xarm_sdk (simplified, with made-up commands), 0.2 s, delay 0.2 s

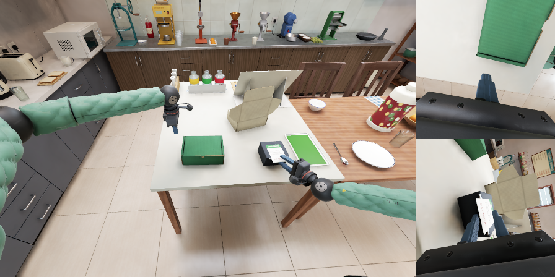R 634 -385 85, 89 39 -24, 26 1 97, 30. L 794 138 149, 0 0 -100, -100 2 0, 0. Base. Head -2 45. Camera 144 -6 744, 70 -2 -71, -4 -100 0
right.set_servo_cartesian([633.7, -385.5, 84.9, 104.2, -5.3, 112.5])
right.set_gripper_position(234)
left.set_servo_cartesian([793.8, 138.4, 148.6, -179.9, 0.1, -90.9])
left.set_gripper_position(0)
base.move(0.0, 0.0, 0.0)
head.move(-2.1, 44.8)

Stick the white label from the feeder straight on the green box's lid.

right.set_servo_cartesian([633.8, -385.5, 85.4, 104.2, -5.4, 113.0])
right.set_gripper_position(2)
left.set_servo_cartesian([793.5, 138.5, 149.0, -179.9, 0.1, -90.9])
head.move(-2.3, 44.7)
